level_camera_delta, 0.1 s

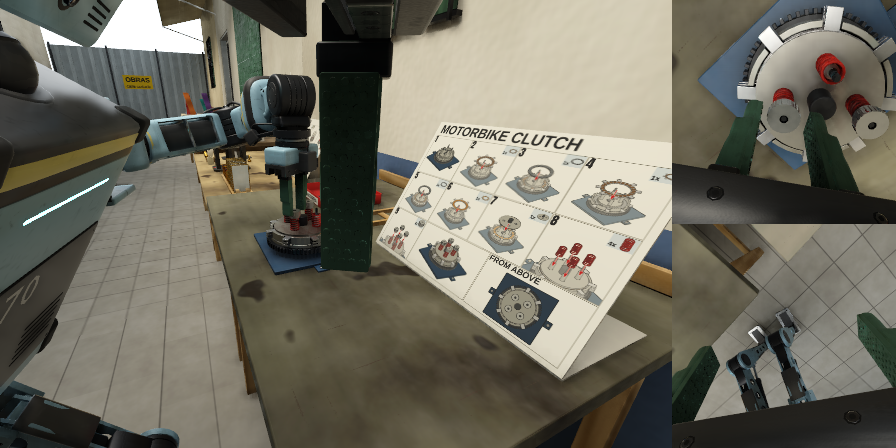R -4 54 60, 0 100 0, -14 0 -99, 110. L -82 202 610, -1 100 0, 48 0 88, 34. Base. Camera 307, 0 36 93, 100 -1 0

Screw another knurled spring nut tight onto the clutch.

R500500500 L500486514500491500500
